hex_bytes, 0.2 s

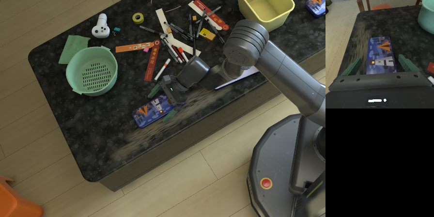R -230 1399 602, -71 59 -39, -49 0 87, 110. Camera 1846, -14 91 39, 99 15 0

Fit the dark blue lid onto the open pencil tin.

8008008008008008005D1
